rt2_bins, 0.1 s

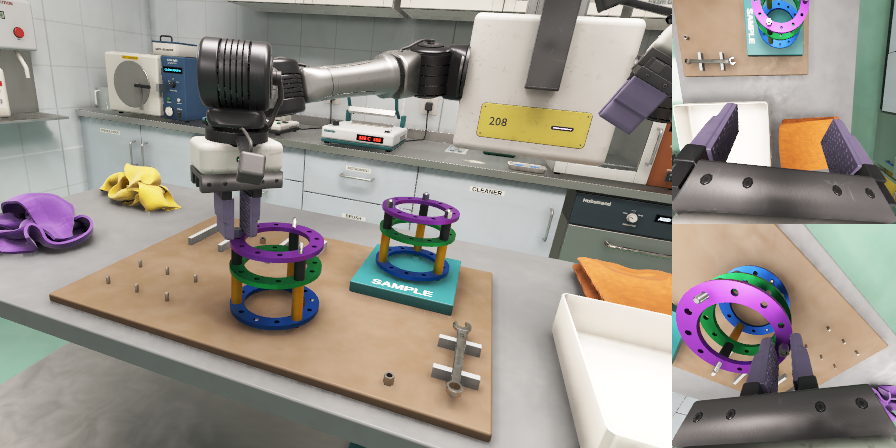R 637 -351 132, 0 0 -100, 77 -64 0, 17. L 435 64 295, -7 -45 -89, -98 19 -1, 94. Camera 1055 -87 317, -89 -29 -34, -34 94 8

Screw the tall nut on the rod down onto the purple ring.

0 128 128 128 127 129 169 208 128 128 128 128 128 128 0
